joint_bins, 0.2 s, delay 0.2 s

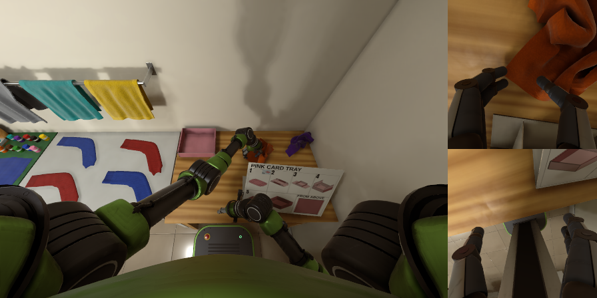R joints -39 -34 138 26 -73 138, 220 -52 109, 0 0 -100, -17 -99 0, 126, tips 0 -75 146, 12 74 147, -12 74 147. L joints -33 40 39 38 -59 111, 585 -179 30, 0 0 -100, 4 -100 0, 47, tips 0 33 145, 12 -33 147, -12 -31 147. Torso joints 657. Base. Head 0 57. Camera 102 -2 869, 54 0 -84, 0 -100 0

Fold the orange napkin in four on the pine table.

128 128 128 128 128 128 255 128 128 128 128 128 128 128 128 128 128 130 122 130 131 125 88 128 131 128 128 126 128 128 125 128 128 128 128 128 128 128
